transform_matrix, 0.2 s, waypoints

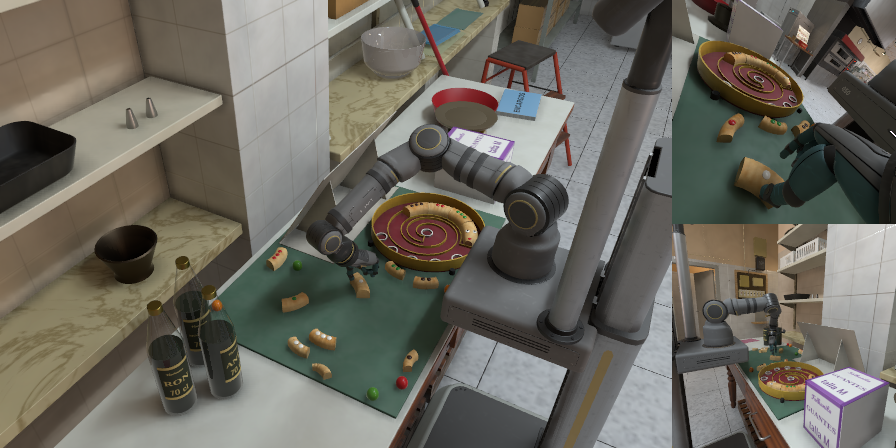R 410 93 61, 13 -15 -98, -74 -68 0, 26, tips 13 13 105, 13 66 106, 5 37 62. Base. Camera -60 1059 1045, 39 -69 -61, -87 -49 0
matrix: 0.663 -0.737 0.134 0.410 -0.721 -0.676 -0.149 0.093 0.201 0.002 -0.980 0.061; gripper: 0.026; thumb: 0.013 0.013 0.105; index: 0.013 0.066 0.106; middle: 0.005 0.037 0.062
base: 0.000 0.000 0.000

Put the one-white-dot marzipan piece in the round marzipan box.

matrix: 0.675 -0.725 0.137 0.410 -0.710 -0.689 -0.148 0.094 0.201 0.003 -0.980 0.042
